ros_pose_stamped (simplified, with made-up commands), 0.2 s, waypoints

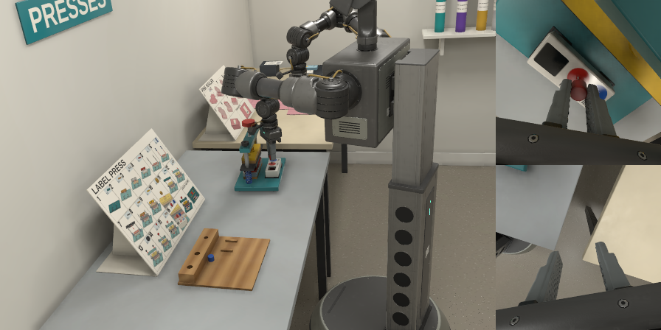R 460 -316 1001, 0 0 -100, 78 -63 0, 42. L 457 -29 872, 0 0 -100, 78 -63 0, 19. Base. Camera -528 1656 1759, 50 -76 -43, -86 -51 -9
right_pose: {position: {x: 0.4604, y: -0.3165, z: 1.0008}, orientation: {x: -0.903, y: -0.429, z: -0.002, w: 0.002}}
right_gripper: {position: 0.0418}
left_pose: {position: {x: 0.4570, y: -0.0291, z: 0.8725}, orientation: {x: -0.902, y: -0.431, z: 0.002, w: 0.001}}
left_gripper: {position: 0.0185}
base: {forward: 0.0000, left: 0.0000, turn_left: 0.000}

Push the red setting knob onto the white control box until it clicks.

right_pose: {position: {x: 0.4603, y: -0.3158, z: 1.0012}, orientation: {x: -0.903, y: -0.429, z: -0.002, w: 0.001}}
left_pose: {position: {x: 0.4574, y: -0.0278, z: 0.8683}, orientation: {x: -0.902, y: -0.431, z: 0.001, w: -0.001}}
left_gripper: {position: 0.0002}
